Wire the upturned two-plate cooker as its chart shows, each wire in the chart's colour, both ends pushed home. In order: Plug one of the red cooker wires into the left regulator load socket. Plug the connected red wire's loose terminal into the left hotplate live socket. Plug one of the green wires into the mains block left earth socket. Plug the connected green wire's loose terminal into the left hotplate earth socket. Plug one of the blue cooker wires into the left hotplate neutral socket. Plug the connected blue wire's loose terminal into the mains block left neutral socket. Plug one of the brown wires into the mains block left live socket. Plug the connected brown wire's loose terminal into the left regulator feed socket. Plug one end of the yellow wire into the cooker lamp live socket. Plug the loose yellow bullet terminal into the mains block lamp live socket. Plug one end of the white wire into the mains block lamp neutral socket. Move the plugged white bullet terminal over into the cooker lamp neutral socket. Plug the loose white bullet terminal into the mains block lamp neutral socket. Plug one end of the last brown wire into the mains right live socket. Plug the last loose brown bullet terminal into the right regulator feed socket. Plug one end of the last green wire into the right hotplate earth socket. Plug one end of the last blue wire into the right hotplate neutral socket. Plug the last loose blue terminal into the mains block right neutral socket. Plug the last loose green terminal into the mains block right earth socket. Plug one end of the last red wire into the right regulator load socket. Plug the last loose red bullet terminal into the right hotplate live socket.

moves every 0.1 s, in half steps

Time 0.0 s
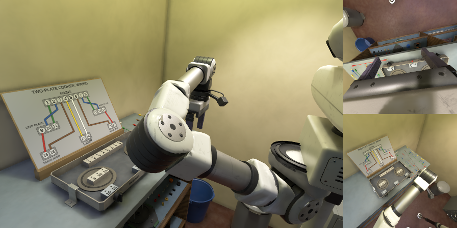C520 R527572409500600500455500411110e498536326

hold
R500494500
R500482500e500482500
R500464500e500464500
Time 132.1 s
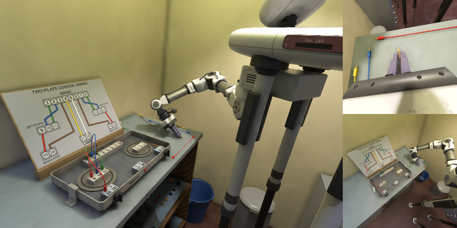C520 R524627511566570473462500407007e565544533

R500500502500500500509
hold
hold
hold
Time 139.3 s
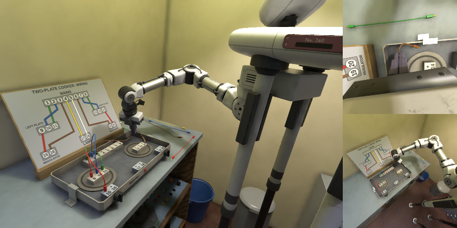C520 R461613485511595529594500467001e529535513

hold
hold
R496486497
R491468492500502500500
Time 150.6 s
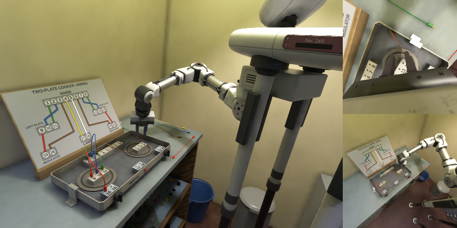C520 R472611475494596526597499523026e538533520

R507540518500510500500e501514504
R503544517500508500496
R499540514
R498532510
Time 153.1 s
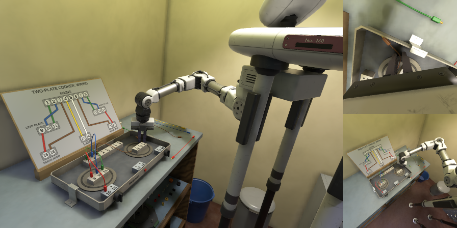C520 R472622478500600506599500515014e543544525

R500504498484502497500
hold
hold
R500500500500500500487
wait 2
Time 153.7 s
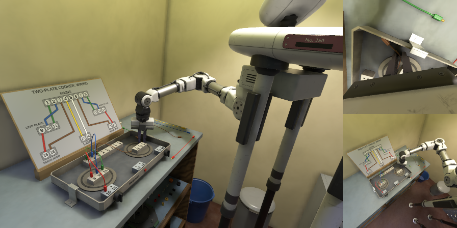C520 R472622477500600502599499515014e545545526

hold
hold
hold
hold
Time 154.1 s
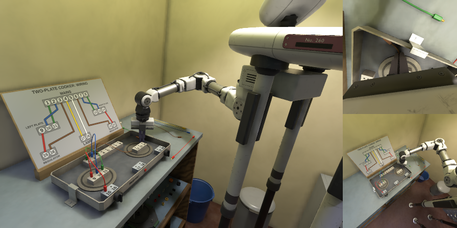C520 R472622477500600502599499515002e545545526

hold
R498482502504500501500
R496464501508502502500
R494444501510504500500
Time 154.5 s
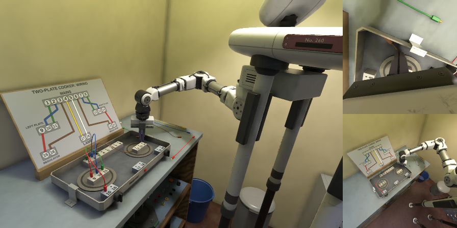C520 R472619478500600505599500514002e545543525

R494438501512504500500e489452486
R493432507514506501500e491444484
R492432511514510501500
R491432517514520501500
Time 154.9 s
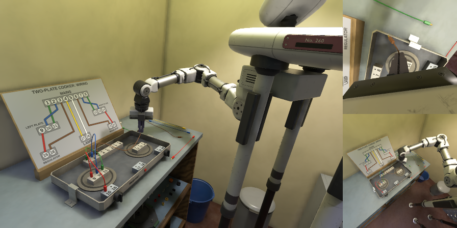C520 R471606479500599514600499510002e543534523

R491434523515528499500
R491444533516536499500e492454480
R492458539515540499500
R495482546513542498500
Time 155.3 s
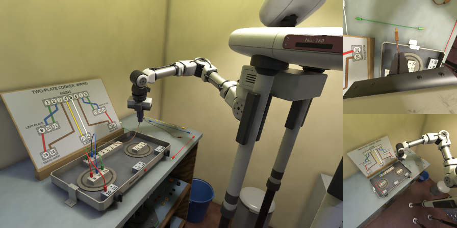C520 R469595485504597523599499487002e541525519

R497504546511540498500
R499522545511538496500
R501534539511532496500e487508495
R502546531509524498500e486514497
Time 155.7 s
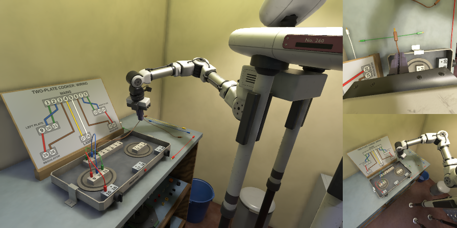C520 R469598493513595528592499461002e539526518

R500552520506516499500e488520500
R500556510504508499500e484528499
R497554504507504497500e482526497
R496548499507502497500e477522491
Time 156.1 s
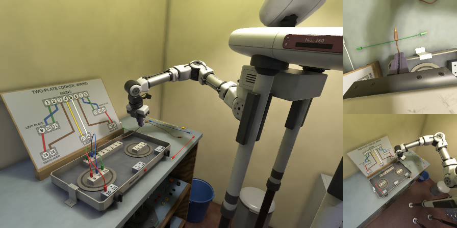C520 R469608496517594531589499454002e536531518

R497538493507500497500
R499522496
hold
hold
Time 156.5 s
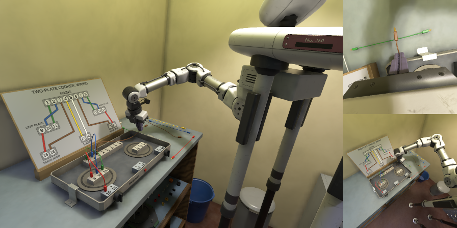C520 R468614496518592534589500454002e534533516

hold
hold
R500506500487500506500
R500510500473500513500
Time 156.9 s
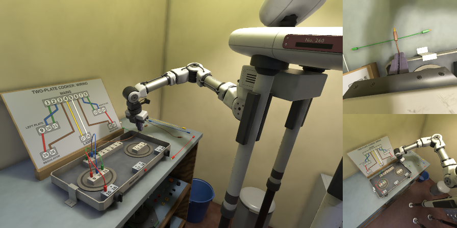C520 R468614495517593532589499454002e535534517

R502514502461502521500
R500514500457502524500
R500516500452500525500e580550548
R500518500453500523500e579558542
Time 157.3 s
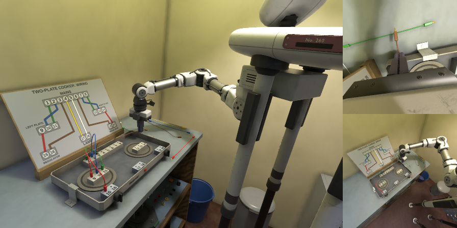C520 R468617496502600504589500454002e549542527

R500516500457500522500e567556532
R498514500466500518522e559556524
R498508500479500512500e533534510
Re515516505
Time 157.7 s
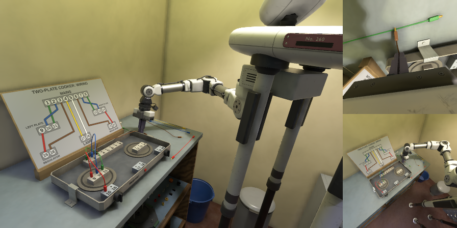C520 R468619496490597479589499454002e560551532

hold
hold
hold
R500500500
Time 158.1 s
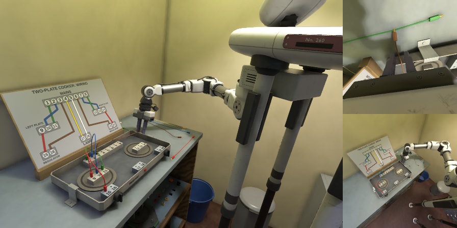C520 R468619495489597479589500454024e560552532

hold
hold
hold
R503500507509504494500
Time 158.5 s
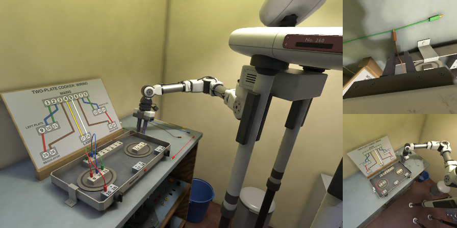C520 R468619495490597479589500454024e560552532

R504498513519506485500
R505498517531510479500
R508498522535512476500
R510498524540514475500e441448470
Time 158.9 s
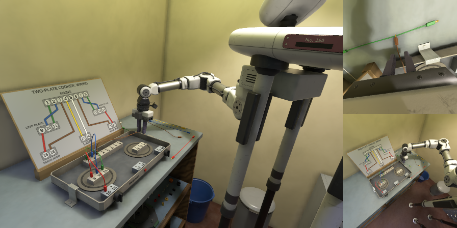C520 R469619499501600497586498448024e553545529

R508498524540514475500e438454465
R506498520534512480500e443464466
R505498515527508485500
R504500509516504491500
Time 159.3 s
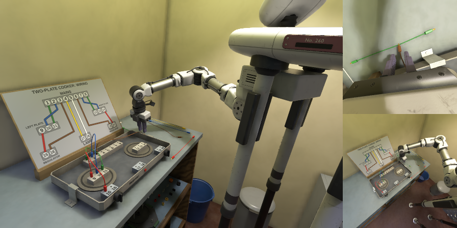C520 R471618503515597520581499441024e542537523

R502500502
hold
hold
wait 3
R500502498
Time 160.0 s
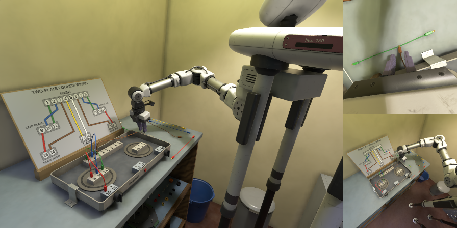C520 R471618503517596522580500441024e541537522

hold
hold
hold
R503506505491500506500
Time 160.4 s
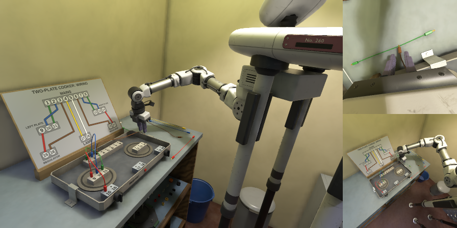C520 R471619503517596522580500441024e541537522

R506516509483498513500
R509526514476496518500
R510528510478496518500
R507528507484498511500
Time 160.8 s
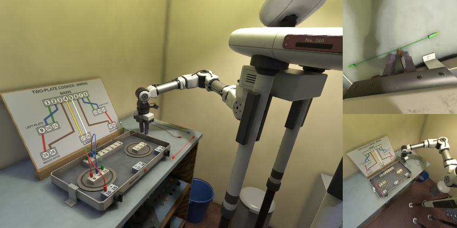C520 R472623505507599509582500442024e551542528

R504522503493498505500
R500514502
hold
R500500500
R500500500500500500476
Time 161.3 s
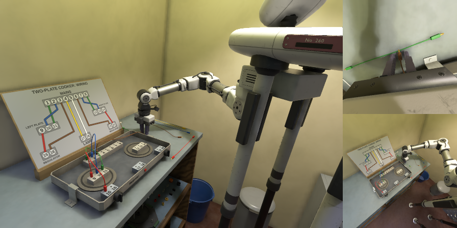C520 R473626505505600506582500443024e553545529

hold
R500500500
hold
hold
hold
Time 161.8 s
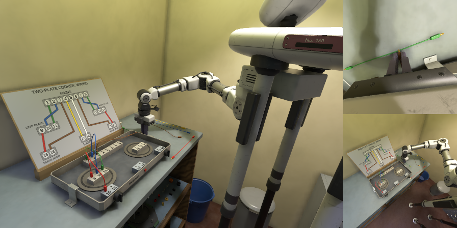C520 R473626505505600506582500443010e553545529

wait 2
R500478500e500482498
R499456496500502502500e508472500
R497440485497502506500e512468500
R496442469495504507500e510474500
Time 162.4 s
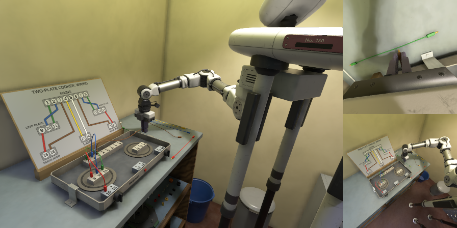C520 R473619504503600506582501442010e554541529

R493442442492506511500e510478500
R490448418489510516500e506484499
R486458397486510520500e498492498
R485472387484510519500e491498496
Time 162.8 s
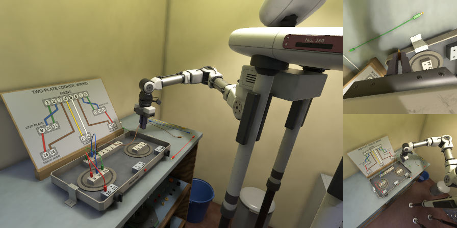C520 R471609490493600499578505437010e555537529

R485484379484510519500e483504495
R485492377484512519500e477508493
R485494377484512519500e467514490
R485498377482510519500e462518486
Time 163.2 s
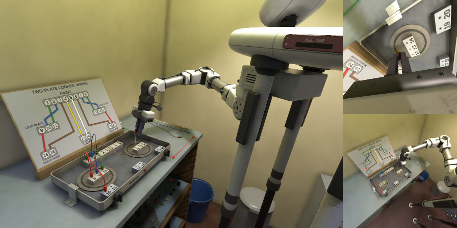C520 R468606465479597490572508431010e550538527

R485500379482510519500e458516484
R485500379482510519500e455516481
R485500379482510519500e446520473
R485500379482510519500e445520471
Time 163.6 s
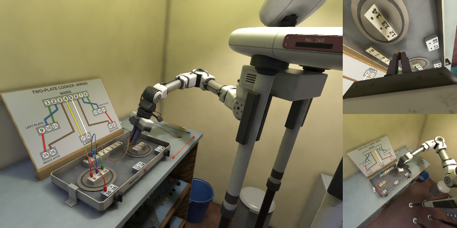C520 R465606441466592480566508425010e540542523

R485498379482510519500
R487500379482508517500
R485498379480508517500
R485498381480508517500
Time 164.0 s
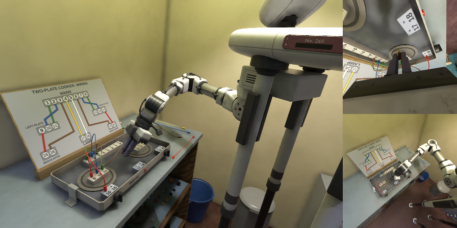C520 R462606417454584472560506420010e527548514

R485496381480510519500e434544442
R488496384482508517500
R489500398483506515500
R491508419486506511500e459540447
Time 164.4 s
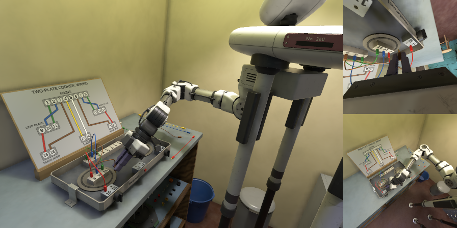C520 R459606394443575465555503417010e515557502

R493522452e476532467
R496534479497502504500e489530482
R499528496e500526498
Re500510498
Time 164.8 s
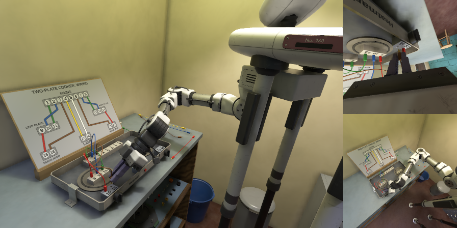C520 R458610388440571463553501415010e512563497

hold
hold
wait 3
R500500502
hold
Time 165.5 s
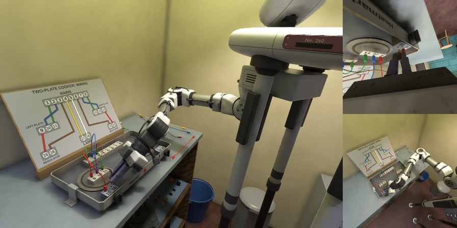C520 R458611388440571463553501415010e512563497

hold
hold
R498500500
R498504500
R498506500
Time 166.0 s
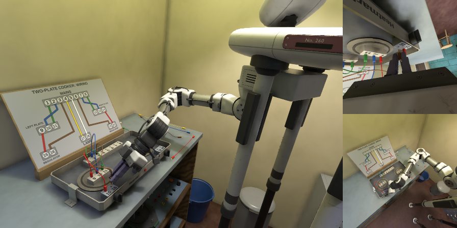C520 R458611388440571463553501415010e512563497

R498508500
R498510500
R498512500
R500512500
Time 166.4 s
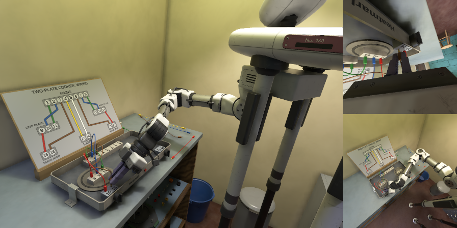C520 R458613388440571463553501415010e512564497

R500512500
R500514500500500500500
R500516502
R500520502
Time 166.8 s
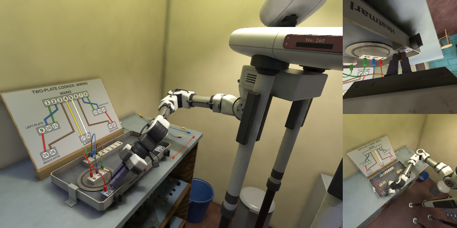C520 R458614388439570463554501416010e513566497

R500524502
R498528502e498506498
R498530502e498506498
R498532502e497504495
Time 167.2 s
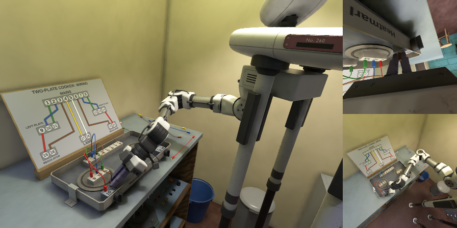C520 R458615388439569462554501416010e513567498

R498502500500500500500
R498502500501500496500
hold
hold
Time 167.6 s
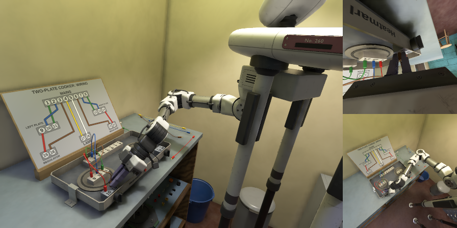C520 R458615388440570462554500416010e513566498

hold
hold
R500500502502502500500
R500498502
R500496500
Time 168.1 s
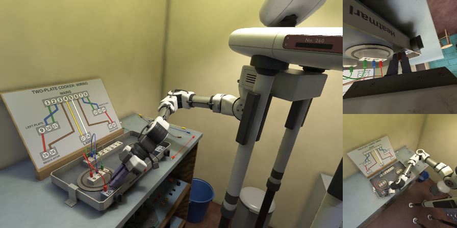C520 R458615388440571463553501415010e513566497

hold
R500496500500500500500
hold
hold
R500500500
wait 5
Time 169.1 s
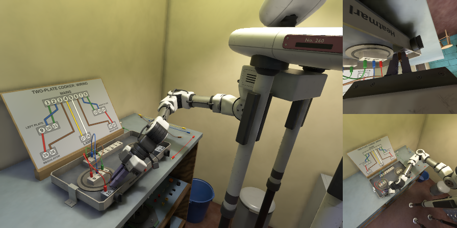C520 R458615388440571463553501415010e512566497

hold
hold
R500500500500500500510
R500500500500500500506
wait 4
R502496500
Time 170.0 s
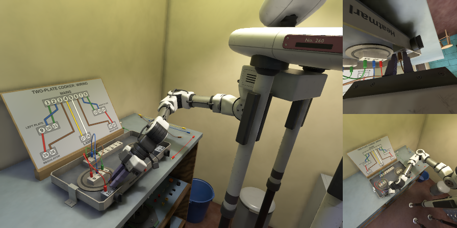C520 R458615388440571463553501415016e512566497

R513478507
R522458514
R529442518
R531434518498500498500e514456523
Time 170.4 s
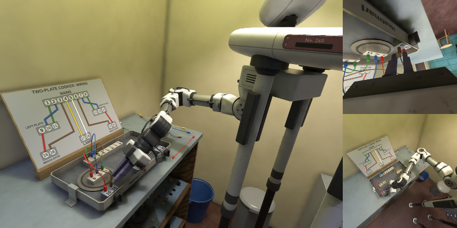C520 R461608390440571463553501415016e514563500

R535420519e517446528
R537412530499500496500e524442533
R542426555496504487500
R545452582492508478500
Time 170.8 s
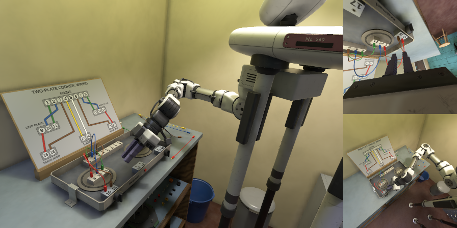C520 R469593396442573463552498415016e519552507

R545482603492510470500
R542500610490510466503
R541508614491512464500
R541510614493512464500
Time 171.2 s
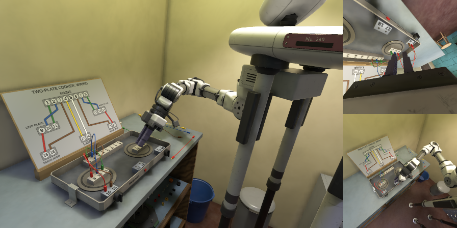C520 R477591414455580462545484412016e538554522

R540510616492512466500e604500553
R540510616495512464500
R540508616495514464500
R541506614495514464500
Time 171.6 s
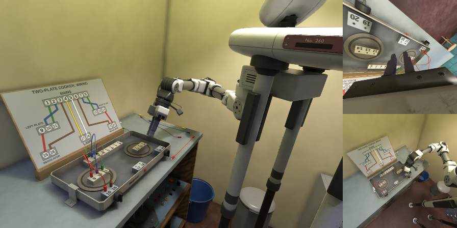C520 R486592440473588461530469410019e558555532

R538508616497514465500
R540508616499514463500e567494513
R540510616499514463500e561488510
R540510616499514463503e555486509
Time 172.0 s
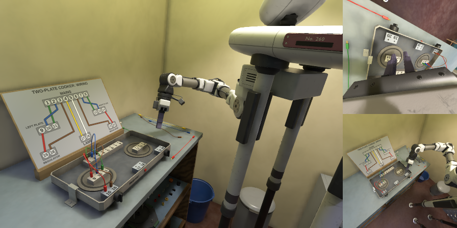C520 R494593463491592461513462408019e573555535

R540512616501514464500
R541508614503514464500
R541508614503514464500
R541508614503514464500e526476501
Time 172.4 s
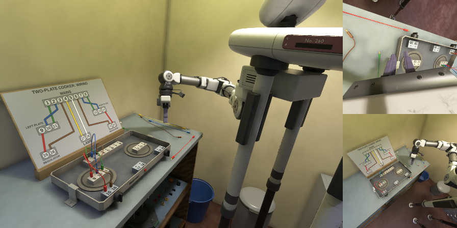C520 R502595485510592461495462408022e581553536

R540510616505514464500
R540510616507514465500e509454498
R541510614507514465500e499430494
R540508616509514465500e490416490
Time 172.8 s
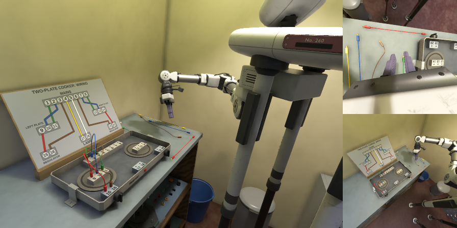C520 R510597508528588462477468408022e584544535

R541512614509512465500e478428488
R541520612509512465500e462448488
R540530610511512463500e455476491
R537542603511512463500e442492493
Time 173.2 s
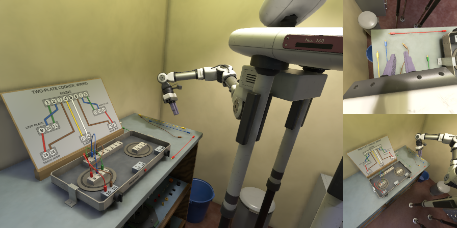C520 R519600530545581463462480410022e578533533

R533558590511510465500e438514496
R528568577512508468500e439534498
R524572556511506476500e455546501
R519568536508504481500e469546500
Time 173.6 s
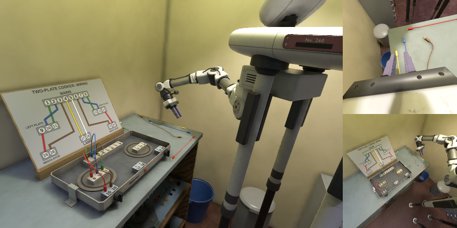C520 R524610545558573465454494411022e567538533

R515560515e485536501
R512550500
R509530498502498498500
hold
